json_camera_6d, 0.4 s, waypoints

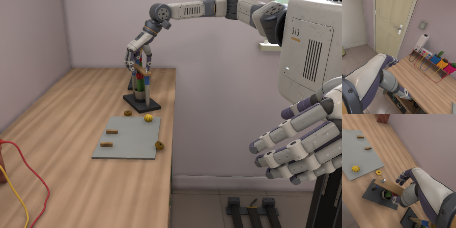R -119 -176 1248, 5 90 43, -91 22 -34, 42, tips 15 18 124, 24 75 125, 7 74 125, -10 41 63, -22 40 56. L 134 20 406, -66 38 65, 54 -36 76, 96, tips 15 12 123, 21 -106 124, 4 -106 125, -13 -107 122, -28 -104 102. Base. Camera 513, 0 -91 -42
{"right": {"position": [-0.119, -0.176, 1.248], "rotation": [0.401, 0.376, -0.835, -0.914, 0.218, -0.341], "gripper": 0.042, "thumb": [0.015, 0.018, 0.124], "index": [0.024, 0.075, 0.125], "middle": [0.007, 0.074, 0.125], "ring": [-0.010, 0.041, 0.063], "little": [-0.022, 0.040, 0.056]}, "left": {"position": [0.134, 0.020, 0.406], "rotation": [-0.525, -0.851, -0.029, 0.542, -0.360, 0.759], "gripper": 0.096, "thumb": [0.015, 0.012, 0.123], "index": [0.021, -0.106, 0.124], "middle": [0.004, -0.106, 0.125], "ring": [-0.013, -0.107, 0.122], "little": [-0.028, -0.104, 0.102]}, "base": [0.000, 0.000, 0.000]}

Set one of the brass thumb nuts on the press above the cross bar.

{"right": {"position": [-0.120, -0.183, 1.244], "rotation": [0.393, 0.378, -0.838, -0.918, 0.214, -0.334], "gripper": 0.041, "thumb": [0.015, 0.019, 0.124], "index": [0.023, 0.075, 0.125], "middle": [0.007, 0.074, 0.125], "ring": [-0.010, 0.040, 0.066], "little": [-0.021, 0.039, 0.059]}, "left": {"position": [0.134, 0.020, 0.406], "rotation": [-0.524, -0.851, -0.029, 0.542, -0.360, 0.759], "gripper": 0.096, "thumb": [0.015, 0.012, 0.123], "index": [0.021, -0.106, 0.124], "middle": [0.004, -0.106, 0.125], "ring": [-0.013, -0.107, 0.122], "little": [-0.028, -0.104, 0.102]}, "base": [0.000, 0.000, 0.000]}
